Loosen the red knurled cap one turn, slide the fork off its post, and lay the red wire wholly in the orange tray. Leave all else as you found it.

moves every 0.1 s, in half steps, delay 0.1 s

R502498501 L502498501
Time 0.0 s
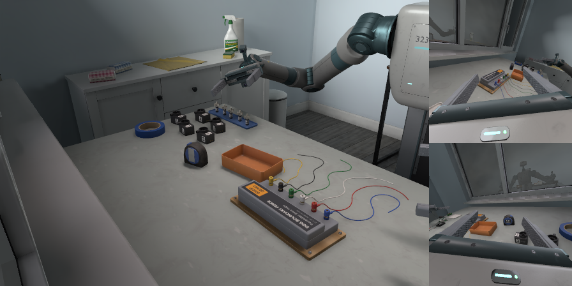C525 R506585535463507408413533538128e603608633 L586586385411507546540462584128e702632393

R500498492
R498498479500500500491
R495500451
R492500423502502499492
R491502396505504495500
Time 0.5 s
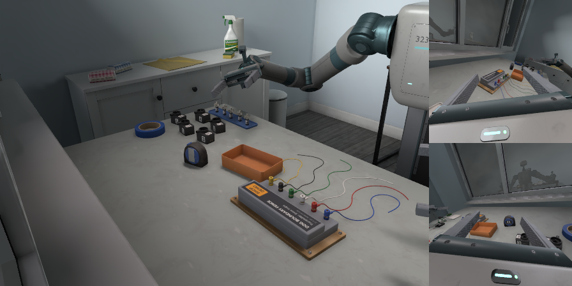C525 R506586531463507408414533537119e601608633 L586586385411507546540462584128e702632393

R493504380508506492492
R500504386509506490500
R508504401508504492500e397392511
R512502416508504492500e421456485
R512500425508504492492
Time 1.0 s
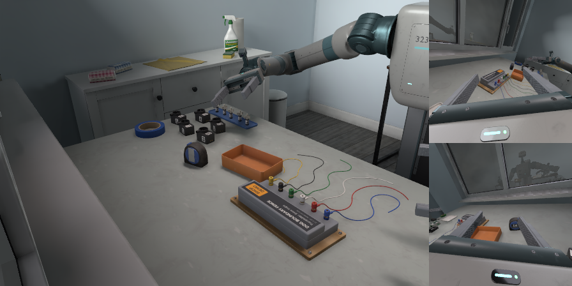C525 R504587507460515410417536543103e582589637 L586586385411507546540462584128e702632393

R511500420509506490500e431534442
R512504410511508489500e414522435
R515506407514508487492e402498434
R514504417514510487500e405486437
R517504430512508487500e418488436 L504498499
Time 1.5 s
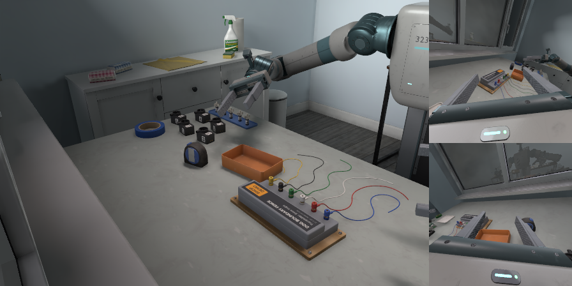C525 R507589490458524413422539548087e565592625 L586586385411507545540462584128e702632393

R517504436512508487500e427500434
R519504439512508487491e433522418
R519504439514508487500e440548399
R521506437514508487500e450570381
R524506434514506485492e456578364 L502498501
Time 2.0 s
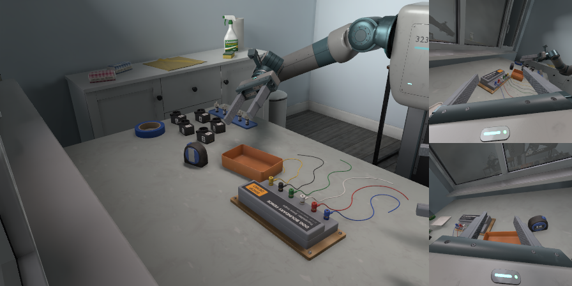C525 R510590474455538419430541558078e550594609 L587586385411507545540462584128e702632393

R529508425517508482500e458584327
R536510412520512479500e454572297
R543514402526514474493e447542276
R549514397528516472500e447506276
R553514398531518469493e443462298
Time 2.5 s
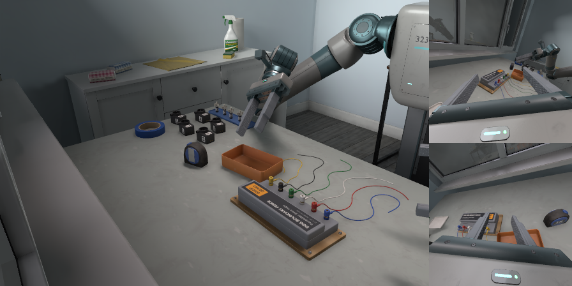C525 R517593456456556430442542570063e540610572 L586586385411507545540462584128e702632393

R553514403531518469500e442426325
R553514411531518469494e448406349
R552516417531518469500e461406361
R553516421532518467494e474406368
R554516423532518467500e487410374
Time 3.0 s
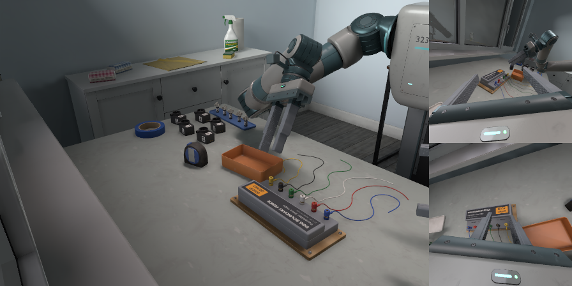C525 R528597435463579451462535586044e529597534 L587586384411507545540462584128e702632393

R555516428531518469495e497416381
R556518430531518469500e506420388
R555520434529518469494e511422397
R554522438529518469500e516422405
R553526442529520469495e522428411
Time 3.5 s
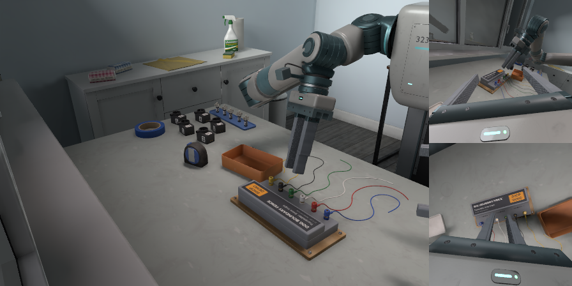C525 R538601421477594474479521596033e528578508 L587586384411507545540462584128e702632393

R552530446529518469500e527434416
R545532456526518472500e528446429
R532532473519514476500e522468450
R518524486512510485500e516488471
R507514498e508498488
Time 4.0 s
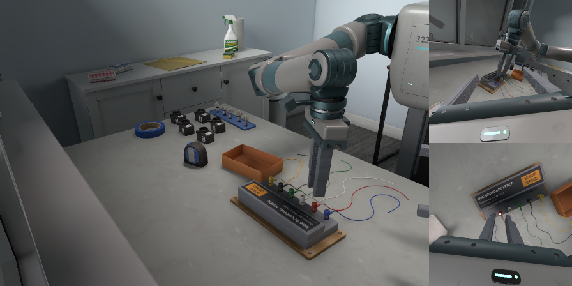C525 R549609409498600499496501600028e534565491 L587586384411507545540462584128e702632393

R502504501501500496497e504500493
R501500502498500499497
hold
hold
R499498502500500500500
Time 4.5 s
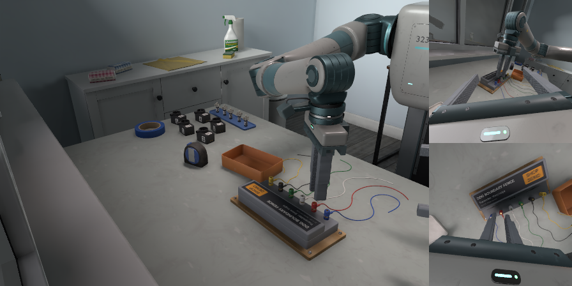C525 R549610409500600500497500600025e534564490 L587586384411507546540462584128e702632393

hold
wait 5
R501496504
hold
hold
hold
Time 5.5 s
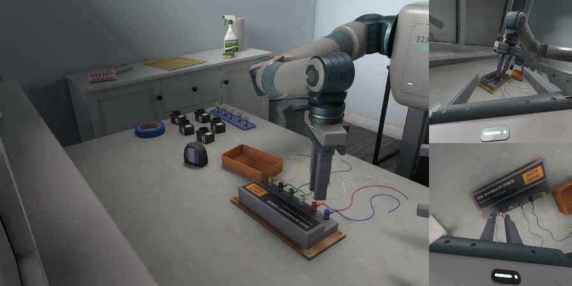C525 R549610409500600500497500600025e534564490 L587586384411507546540462584128e702632393

R499506504e498494501
R497514503500500500497e496496505
R495526505e494492507
R495534505e494492507
R496534505e494494509
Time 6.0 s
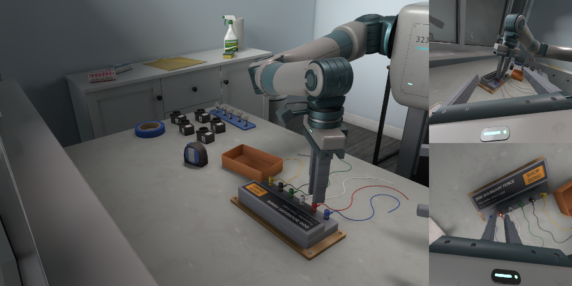C525 R549613409500600500497500600022e534563491 L587586384411507546540462584128e702632393

R499526504
hold
R501504502500500500497
R499500502500500500497
hold
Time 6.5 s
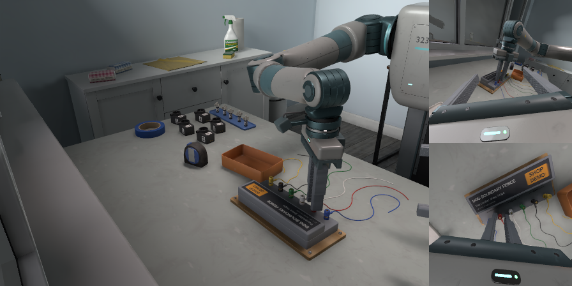C525 R548618409500600500497500600022e533563492 L587586384411507546540462584128e702632393

hold
R501498502498500499478
hold
R501498504500500500500
hold
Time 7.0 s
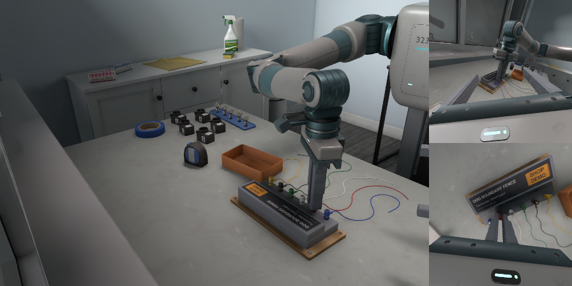C525 R548618409500600500497500600011e533563492 L587586384411507546540462584128e702632393

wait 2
R501498504500476500500
R501498504500450500500
R501498504500416500500
R501498504502394501500
R501498504502378501500
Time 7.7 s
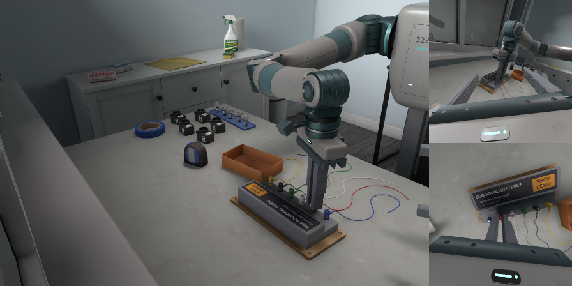C525 R548618409500600499480500598011e532562492 L587586384411507546540462584128e702632393

R501498504502372501500
R500498506500370500500
R500498506500372500500
R500498506500372500500
R500498506502372501500
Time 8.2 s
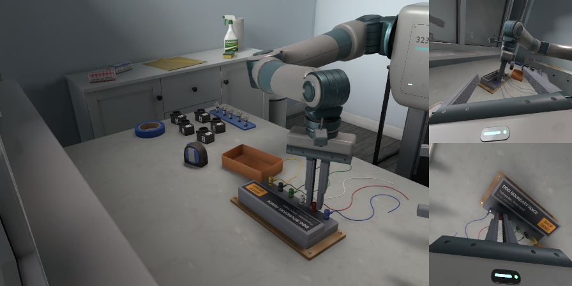C525 R548618409500600499407500536011e532560492 L587586384411507546540462584128e702632393

R500498506502370501500
R500498506502370501500
R500498506502370501500
R500498506502372501500
R500498506502372501500
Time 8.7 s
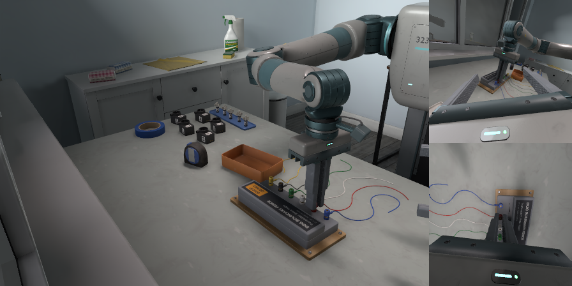C525 R548618409500600500417500445011e532557493 L587586384411507546540462584128e702632393

R500498506500372500500
R500498506500370500500
R500498506502370501500
R498498506502372501500
R498498506502372501500
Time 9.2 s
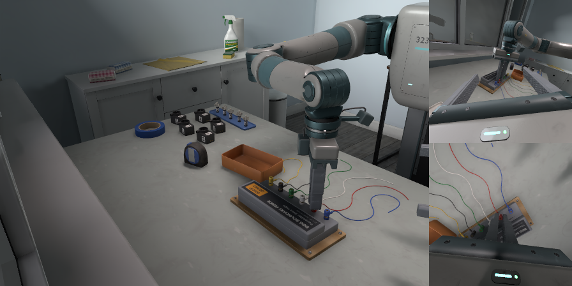C525 R549618409500600499497499400011e531555493 L587586384411507546540462584128e702632393

R499498504502372501500
R499498504502370501500
R499498504502370501500
R499498504500376500500
R501498504500392500500
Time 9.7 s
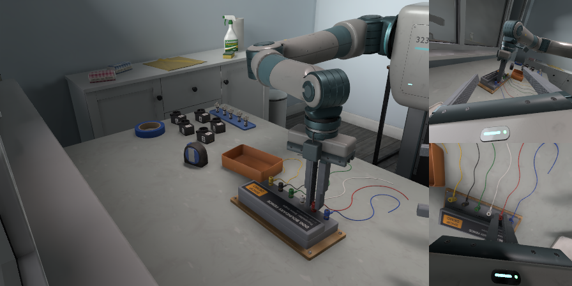C525 R548618409500600500574500433011e531554493 L587586384411507546540462584128e702632393

R501498504500414500500
R501498504500446500500
hold
hold
hold
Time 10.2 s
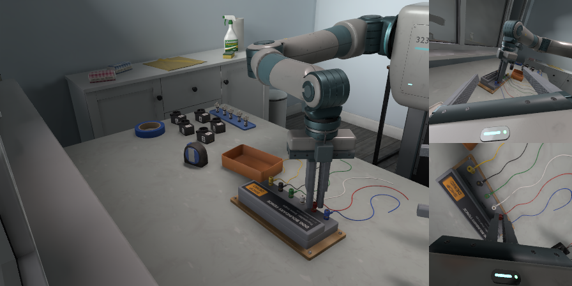C525 R548618409500600500600500494011e531553493 L587586384411507546540462584128e702632393

hold
R501498504500500500510
R501498504500500500509
hold
hold
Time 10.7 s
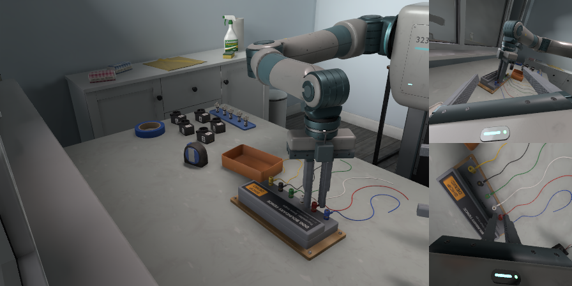C525 R548618409500600500600500496020e531553493 L587586384411507546540462584128e702632393

R499500502500514500500
R499498502500538500500
R501498502500572500500
R501498502499604502500
R501498502499624502500
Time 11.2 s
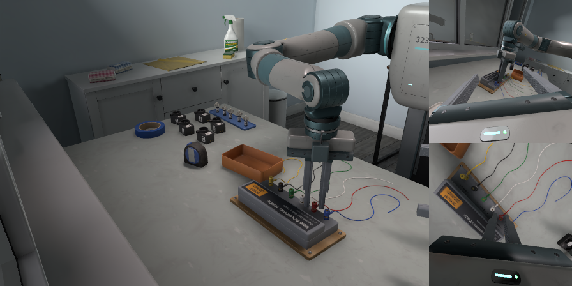C525 R548618409500600500595500469020e531553493 L587586384411507546540462584128e702632393

R501498502500634500500
R499498502498638499500
R499498502500638500500
R499498502500638500500
R501498502500638500500
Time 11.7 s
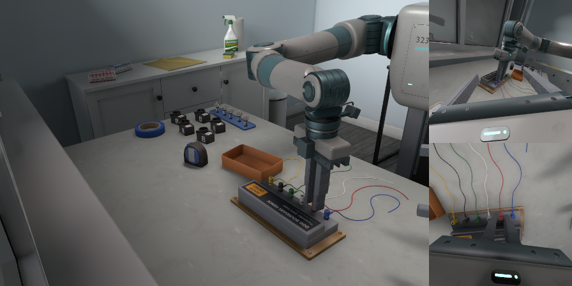C525 R548618409500600500525500403020e531555493 L587586384411507546540462584128e702632393

R501498502498638499500
R501498502498638499500
R499498502500638500500
R499498502500638500500
R501498502500638500500e506520493
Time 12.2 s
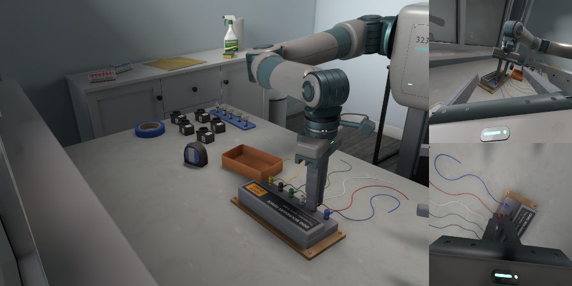C525 R548618409500600500430500429020e531556493 L587586384411507546540462584128e702632393

R501498502499638502500
R501498502499638502500
R501498502500638500500
R501500502500638500500
R499500502500638500500
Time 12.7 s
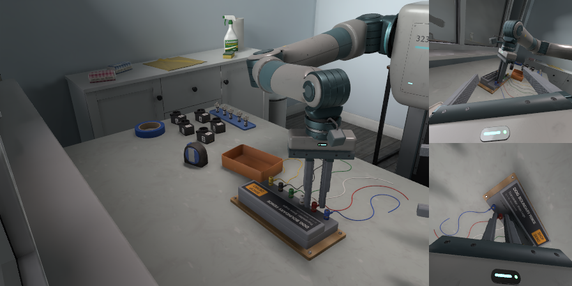C525 R548618409500600500401500514020e532559492 L587586384411507546540462584128e703631394

R499498502499638502500
R499498502499638502500
R501498502499638502500
R501498502498638499500
R501498502498638499500
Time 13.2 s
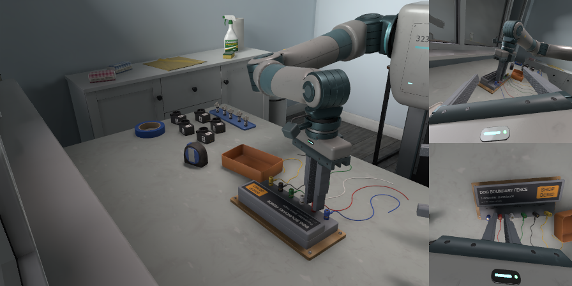C525 R548618409500600500471500596020e533562492 L587586384411507546540462584128e702631394

R501498502500638500500
R501498502500638500500
R501498502500638500500
R501498502500628500500
R499498502500608500500
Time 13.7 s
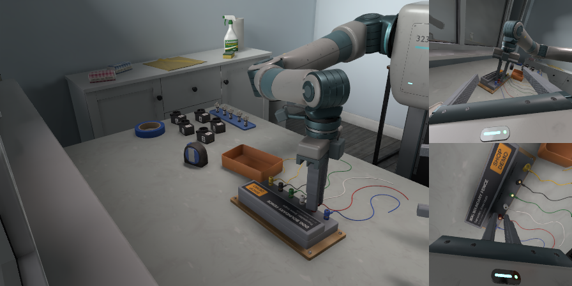C525 R549618409500600500568500574020e533566492 L587586384411507546540462584128e702631394

R499498504500576500500e509522490
R499498504500542500500
hold
R499498502
hold
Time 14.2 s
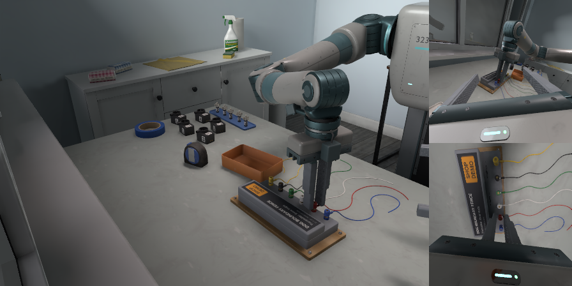C525 R548618409500600500593500538020e534569491 L587586384411507546540462584128e702632393

R501498502500498500480
hold
hold
hold
R501498502500496500500
R501498502500480500500
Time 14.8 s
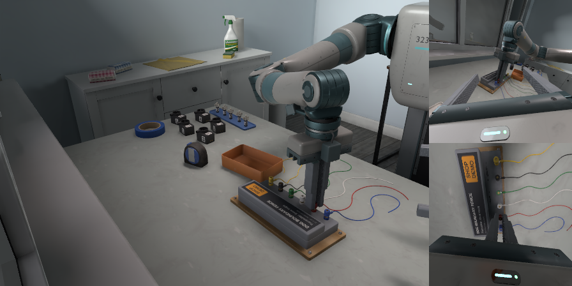C525 R548618409500600500592500539011e534569491 L587586384411507546540462584128e702632393

R501498502500456500500
R501498502500426500500
R501498502500402500500e491464502
R501498502500390500500
R503498503500386500500
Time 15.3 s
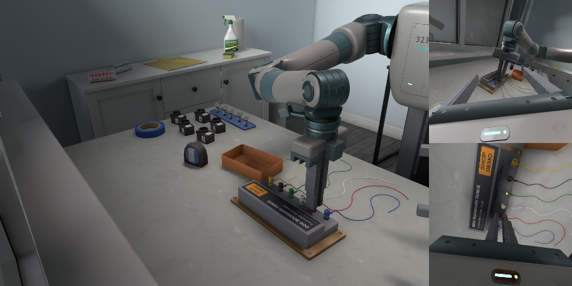C525 R548618409500600500577500564011e534567492 L587586384411507546540462584128e702632393

R503498503500384500500
R503498503500382500500
R503498505500382500500
R503498505502386501500
R503498505502402501500
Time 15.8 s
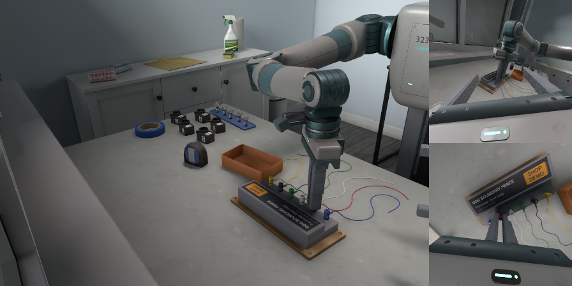C525 R548618409500600499493501600011e532561492 L587586384411507546540462584128e702632393

R503498505502422501500
R503498505502452499500
R502498507501476498500
hold
hold
